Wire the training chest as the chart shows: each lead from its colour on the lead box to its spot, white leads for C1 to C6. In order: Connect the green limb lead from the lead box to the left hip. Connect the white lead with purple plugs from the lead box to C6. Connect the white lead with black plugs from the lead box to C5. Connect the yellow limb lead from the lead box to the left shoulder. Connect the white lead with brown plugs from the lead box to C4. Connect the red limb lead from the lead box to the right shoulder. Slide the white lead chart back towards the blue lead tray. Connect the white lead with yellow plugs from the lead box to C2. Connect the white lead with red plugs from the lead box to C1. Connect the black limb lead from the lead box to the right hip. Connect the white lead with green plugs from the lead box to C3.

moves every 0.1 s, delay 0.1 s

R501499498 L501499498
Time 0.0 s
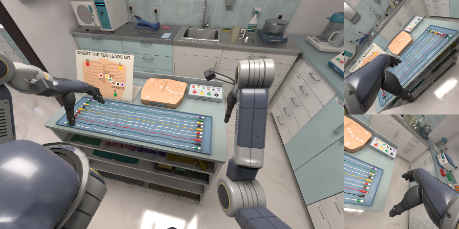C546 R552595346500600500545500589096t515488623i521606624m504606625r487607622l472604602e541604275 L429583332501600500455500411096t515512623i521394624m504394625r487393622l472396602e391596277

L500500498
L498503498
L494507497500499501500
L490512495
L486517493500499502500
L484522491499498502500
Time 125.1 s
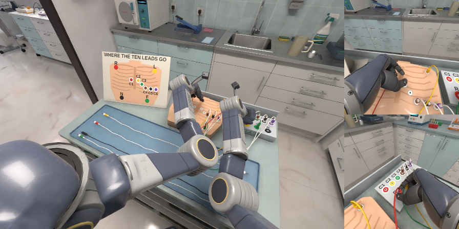C546 R584634376505583556599501489001t514535625i516556625m506544565r490543558l478541552e536604274 L538625400557582500501500400003t515467624i516440625m506457574r490460566l479461559e514593296

R500503499
R500503499t501508498i501493498
hold
R500500498
hold
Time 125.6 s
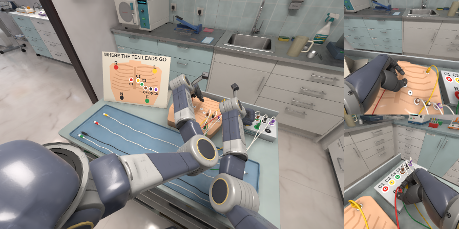C546 R584636376505583556599501489000t514536625i516558626m506544565r490543558l478541552e536604274 L538625400557582500501500400003t515467624i516440625m506457574r490460566l479461559e514593296

hold
hold
hold
R500500499
hold
hold
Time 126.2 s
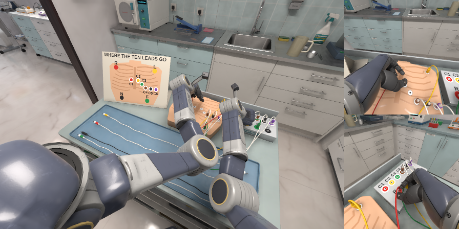C546 R584636376505583556599501489000t514536625i516558626m506544565r490543558l478541552e536604274 L538625400557582500501500400003t515467624i516440625m506457574r490460566l479461559e514593296

R500503499t502510497i502491497l500500501
R500506498t502515495i502486495
R500507498t503518494i503483494m500501499r500500499l500500499
R500507499t502521492i503480492
R500509498t503524490i504477490m500501498 L500500499
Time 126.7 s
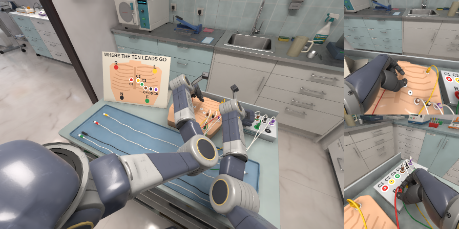C546 R585637376505583556599501489000t515537625i516557626m506544565r490543558l478541553e536605273 L538625400557582500501500400003t515467624i516440625m506457574r490460566l479461559e514593296

R499510498t503527488i505474488r500501499l500501499
R499511498t504530486i506472485
R500510498t504532484i506469483
R500509498
hold
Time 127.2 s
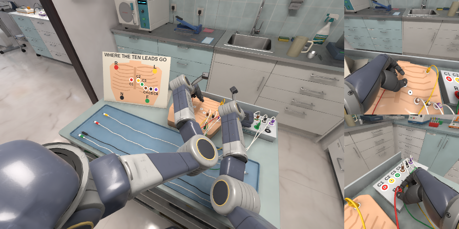C546 R585639376506582557599501489000t515537624i516556625m506545563r490543556l478542551e537605274 L539625400557582500501500400003t515467624i516440625m506457574r490460566l479461559e514593297

hold
R500505498t503527488i505475488 L498494502502503507500e500494504
R499502498t503525490i504477490 L496489503503507514500e499491508
R499502498t502518493i503483493m500500502r500499501l500499501 L496487504503508517500e498491510
R499502498t501504498i501496498m500499504r500499504l501498505 L495488504504508517500e497493510
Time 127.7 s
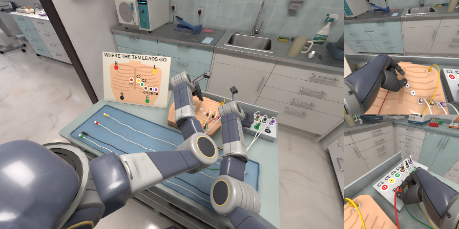C546 R585639376505583556599501489000t515537624i516557625m506545563r490543556l478542551e537605273 L537623401548587500496502400003t515467624i516440625m506457574r490460566l479461559e514591298

R500500497t500494500i499505500m500498509r500496507 L493489505504507517500
R499496496t500493500i499506500m500499505r500498508 L493491506503507517500
R498488491t500494500i499506500l500500502 L493491507503508516500
R498480485499499499500i499505500m500500502r500500502l500500502 L492491507504508516500
R496480482495495497500t500499500i499502500m500500502r500500501 L491493507504508517500
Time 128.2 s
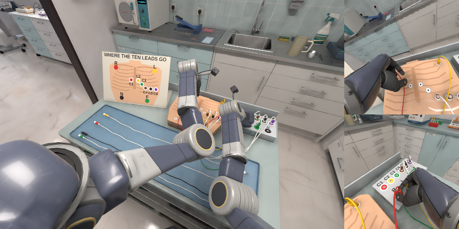C546 R584637374505583556599501489007t515531624i515562625m507544570r490540565l478540556e535606272 L532618405518598501480505402003t515467624i516440625m506457574r490460566l479461559e512587303

R494482481490491494500t500504500i500497500m500500504l501499503 L491494507504508517500
R493486480488489493500t500504499m500500502l501499502 L491494508504507516500
R492489479488488493500t500503500i500497500m500500502 L490496509504507516500
R491491478488488493500t500502500i500498500 L490497509503508517500
R491493476487488493500t501505499i501494498m500500499r500500498l500500499 L489497509503508517500
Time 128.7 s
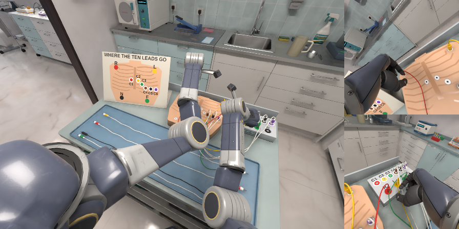C546 R581629363506591542599491506004t515533624i515561625m507544574r490540566l479539559e531610267 L526616410486599508464503407003t515467624i516440625m506457574r490460566l479461559e508585308

R490495474487488493500t500499500i500498500m499500500r499500500l500500501e493508489 L489497509504507516500
R489497473488488493500t500503499i501495499m500500499r500500499l500500499e493510487 L489499508504507516500
R488500473488489492500t500499500i500502500m500500501r500500501l500500501e495511485 L489500508504508516500
R488501473488488492500t500499501i500502501 L489500509504508516500t500505500i499495500
R488502473488488493500i499504501 L488501509504508517500t500510500i499490500
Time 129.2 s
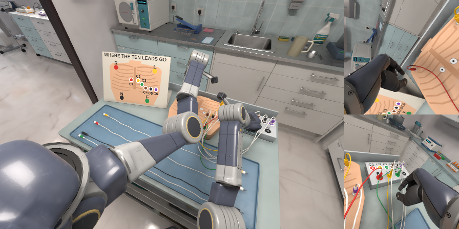C546 R575627349512597521593481532000t515536623i516556624m506544573r490540565l479539559e527617260 L519615416458589518451495413003t515467624i516440625m506457574r490460566l479461559e505584313

R488503473487489493500 L488501508504508517500
R489504473487489493500 L489502507503508516500
R489505473488488493500 L488503507503507516500
R489506474488488493500 L487503507504507517500
R490508475488488493500 L488504506504508517500
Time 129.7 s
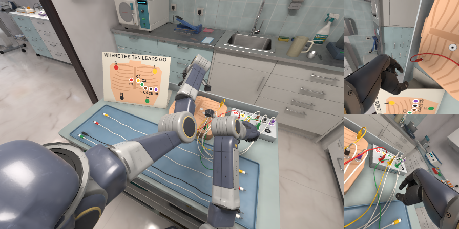C546 R569629334523597502580480557003t515534624i516560625m506544574r490540566l479539560e527624249 L512616422436570531442483420017t515476624i515431625m506457574r490460566l479461559e501586315

R492509476487488493500 L489504505504508516500
R493509478487489493500 L489505505504508516500e497509498
R493510480488489493500 L489505505504508517500e497510498
R495511482488488493500 L489505503503507516500
R497512484488488493500 L486506503502505511500
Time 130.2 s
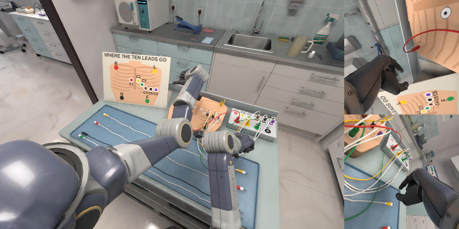C546 R565634321538591486562486577003t515534624i516560625m506544574r490540566l479539560e530630240 L505618427423544546438469427018t515477624i515431625m506457574r490460566l479461559e499592314

R499513486488489493500 L485506503502503506500
R501514489488489493500 L490504501
R503514492488489494500
R503508495493493496500 L500499498500500501500
hold
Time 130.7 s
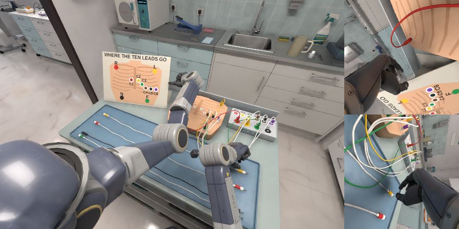C546 R565641314554581476542499591003t515534624i516560625m506544574r490540566l479539560e534633233 L500620429421534551439464430018t515477624i515431625m506457574r490460566l479461559e497596313

R500499499500500500500
hold
L498499499
L490499501
L482499502
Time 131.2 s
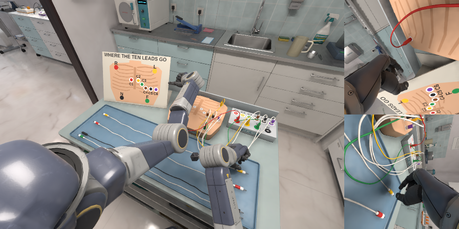C546 R565642314555580476540500592003t515534624i516560625m506544574r490540566l479539560e535633232 L499620429421533551439463430018t515477624i515431625m506457574r490460566l479461559e496596314

L480499502
L484498502t500496500i500504500
L490499500
R500500499 L495499499t500496500i500505500
Lt500496500i500505500
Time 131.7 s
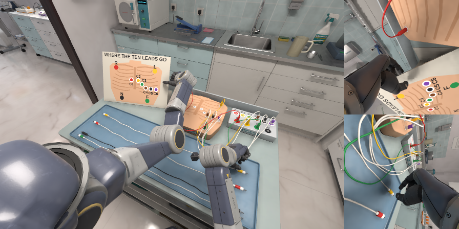C546 R566642314555580476540500592003t515534624i516560625m506544574r490540566l479539560e535633232 L491620431421533551439463430014t515474624i515433625m506457574r490460566l479461559e494598314

hold
Lt500497500i500505500
Lt500497500i501505500
Lt500497500i501505500
Lt500497500i501505500
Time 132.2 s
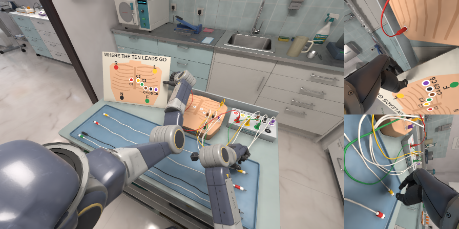C546 R565642314555580476540500592003t515534624i516560625m506544574r490540566l479539560e535633232 L491620431421533551439463430006t515469624i516440626m506457574r490460566l479461559e494599314

Lt500497500i500505500
Lt500496500i500505500
Li501505499
Lt500496500i500501499
Lt500498500i501504499
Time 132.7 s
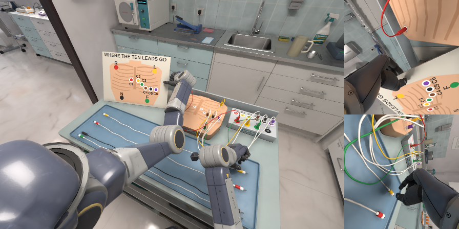C546 R565642314555580476540500592003t515534624i516560625m506544574r490540566l479539560e535633232 L491620431421533551439463430000t515465624i516446626m506457574r490460566l479461559e494599314

Lt500494498i501507498m500500498r500500498l500500499
Lt501490496i502512496m500500497r500500497l500500497
Lm500500497r500500497l501500497
Lt501489496i502511496m500500497r500500497
L499499495m500500497r500500497l501499497
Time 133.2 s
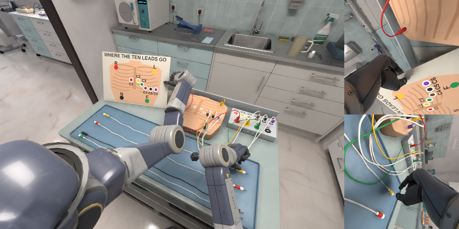C546 R565642314555580476540500592003t515534624i516560625m506544574r490540566l479539560e535633232 L491620431421533551439463430000t515464624i517449625m506457571r490460563l479461557e494599314

L498499491m500500497r500500497
L498499487m500500497r500500497l500500498
L497499483m500500497r500499497l500500498
L495499479
L494499477t501489497m500500497r500499498l500499498
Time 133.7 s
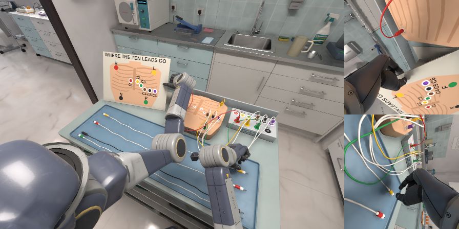C546 R565642314555580476540500592003t515534624i516560625m506544574r490540566l479539560e535633232 L489620425421533551439463430000t515464624i517449625m506456566r490460559l479460553e495603309

L493499475
L492499475e503515480
L492499476500500500500m500499498r500499499l500499499
L492499477
L492499480
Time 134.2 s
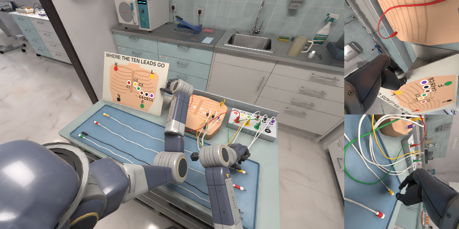C546 R565642314555580476540500591003t515534624i516560625m506544574r490540566l479539560e535633232 L485620412421533552438464430000t515463624i517449625m506456563r490459557l478459551e496613298

L493499483t503490496m500499500r499499499
L494499487
L496499491
L498499495
hold
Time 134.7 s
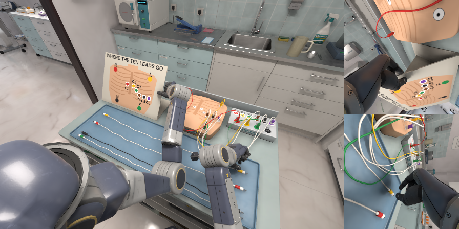C546 R565642314555580476540500592003t515534624i516560625m506544574r490540566l479539560e535633232 L482620406421533552439464430000t516462623i517449625m506455563r490458556l478459551e495618292

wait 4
L500499500
hold
L500499499
hold
hold
Lt501495499i500505499
Lt500499500i500501500
Lt500502500i500499500
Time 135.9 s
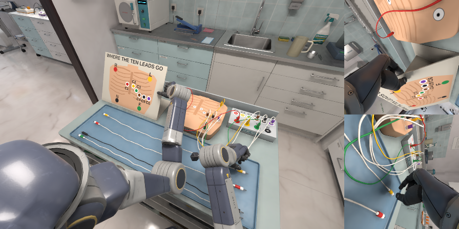C546 R565642314555580476540500592003t515534624i516560625m506544574r490540566l479539560e535633232 L482620406421533552439463430000t516463623i517449625m506455563r490458556l478459551e495618292

Lt500503500i500498500
Lt500504500i500496500
Lt500508500i499486500m500501503r500501502l500501501
Lt500508500r501503503l501503503
Lt500505501i498490500m500501507r500501506l501502505
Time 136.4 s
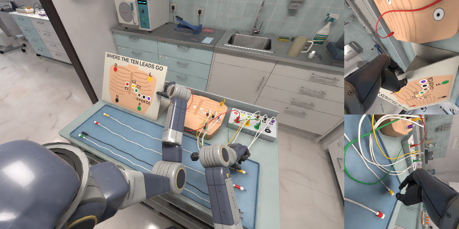C546 R565642314555580476540500592003t515534624i516560625m506544574r490540566l479539560e535633232 L482620406421533552439463430004t515468624i517443626m506455563r490458556l478459551e495618292

Lm500500505r500501504
Lm500499504r500500503l500500502
L502499498m500500502r500500502l500500502
L505499496m500500502r500500502
L512499492m500500502r500500502
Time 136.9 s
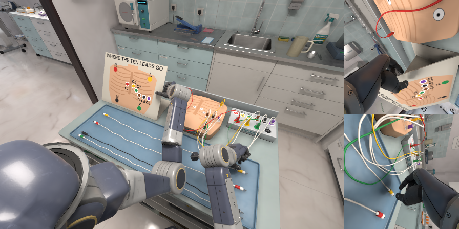C546 R565642314555580476540500592003t515534624i516560625m506544574r490540566l479539560e535633232 L483620406421533552439463430014t515473625i515433626m507455570r490460562l479461556e495618292

L521499488m500500502r500500502l500500502
L518499481r500500502
L503499473m500500502r500500502
L486498466500499498500e493515476
L474497462500497494500m500500501e489516475
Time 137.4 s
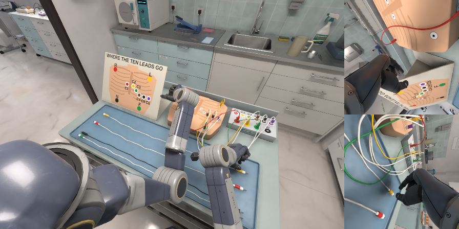C546 R565642314555580476540500592003t515534624i516560625m506544574r490540566l479539560e534633232 L489620397421533552439464430013t515473625i515433626m507456573r490460566l478461559e495621286

L465497463500495492500t499494500i500506500e485515479
L457498469499494490500
L452499477499494489500t500497500i500504500
L449500485500494489500t501494498i501506498r500500499
L447503492500494489500t500498500i500501500r500499500
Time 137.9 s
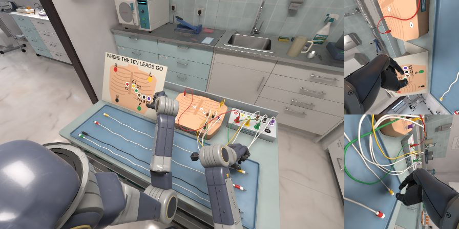C546 R565642314555580476540500591003t515534624i516560625m506544574r490540566l479539560e535633233 L469619380424546546439473425006t515468625i515439626m507456574r490460566l478461559e487629276

L446505498500495490500t500499500r500499500
L447506504500495491500r500500501e498496518
L448508508500495491500
L450511512500495490500
L451513514500495490500
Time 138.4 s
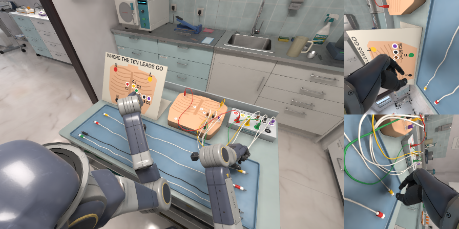C546 R566642314555580476540500592003t515534624i516560625m506544574r490540566l479539560e535633233 L440623380430560538443484420003t515466624i515439626m507456574r490460566l478461559e483629283

L453516516500495491500
L455518518500495491500e489486533
L460519517500495490500e488485531
L467520516501496490500e486487526
L474519513501496492500
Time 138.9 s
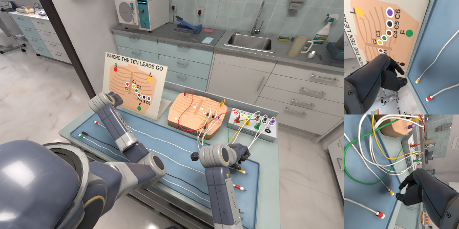C546 R566642314555580476540500592003t515534624i516560625m506544574r490540566l479539560e535633232 L415633390440573531449494414003t515466624i515439626m507456574r490460567l478461559e477622301

L481517509500496493500
L489513505500497495500
L496505502
hold
hold
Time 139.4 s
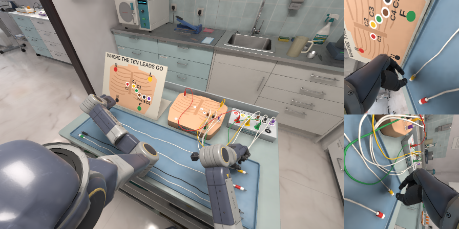C546 R566642314555580476540500592003t515534624i516560625m506544574r490540566l479539560e535633232 L406642395447580528454500411003t515466624i515439626m507456574r490460567l478461559e472618308

hold
hold
R503509498498501495500 L498509499502500504500
R505517497496501491500 L497517500505500509500
R505518497495501489500 L498518500506500511500
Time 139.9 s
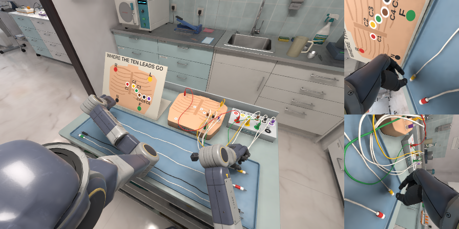C546 R566643314557578474541500591003t515534624i516560625m506544574r490540566l479539560e535633232 L405643395445578529454500411003t515466624i515439626m507456574r490460567l478461559e472620306

R503515498495501489500 L499514499506500511500
R501513499496501490500 L500512498505500510500
R500510499497501492500 L501510498505500509500
R500507499498500495500 L501507499503500505500
R500506499 L501505499
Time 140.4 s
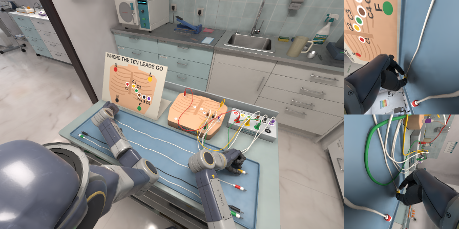C546 R568651313570563467543500590003t515534624i516560625m506544574r490540566l479539560e536634231 L404651395431563536454500411003t515466624i515439626m507456574r490460567l478461559e472627295

hold
hold
Li500501500
Rt500505500i500496500 Lt500496500i501505500
Lt500495500i501506500
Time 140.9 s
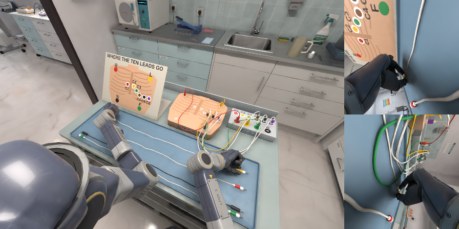C546 R568652314572561467543499591003t515534624i516560625m506544574r490540566l479539560e536634232 L404652396430561537454501411003t515466624i515440626m507456574r490460567l478461559e472628294

Rt501506500i501495500 Lt500495500i501507500
R499496499499501500500t501504499i501496499m500500499l500500499 L501496498500500501500t501497499i501505498r500500499
R498490498499501499500t501505498i501495498m500500497r500500498l500500498 L502490496t501494498i501507497m500501497r500500497l501499498e506499500
R496488493499501498500r500500497l501500497 L499487492501499502500t501495498i501505497m500500497
R493491487499501498500m500500497r500500497 L496490486501499502500m500500497r500500497l501500497
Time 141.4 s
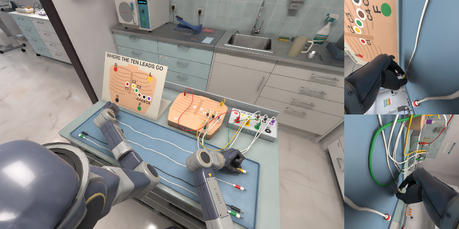C546 R567649313572560465543500590000t515536625i516559626m506544572r490540565l479539558e535633232 L405649395429560537454500411000t515465625i516443626m507456572r490460565l479461558e473627293

R492495482m500500497r500500497l500501498 L493494482m500500497r500500497l500500498
R491498480m500500497r500501498l500501498 L491497481
R491499480 L491499480
R492500481 L491500480
R493502480499501499500 L490501481500499501500
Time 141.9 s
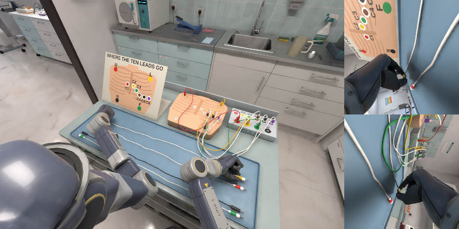C546 R562647303573559465544500590000t515536624i516559625m507544569r490541561l479540555e537635227 L400648385428559537455500411000t515465625i516442625m507456569r490460562l479460555e471631287

R494503480 L490503483501499502500
R497502487 L494502489
Lm500500499r500499499
hold
hold
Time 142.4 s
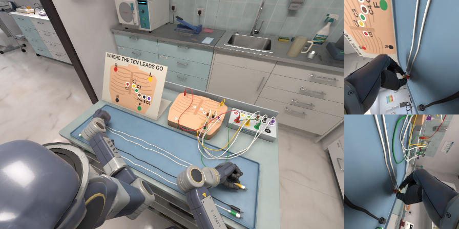C546 R560648297573558464544500590000t515536624i516559625m507544569r490541561l479540555e540636223 L397649380427557537456500410000t515465625i516442625m507456569r490459561l479460555e469633282

hold
R500501498 L500500499
R500503498 L500502498
R500504499t500503499i500497499 L500502499t500496499i500504499
R500503499 L501503499t501496499m500500501r500500501
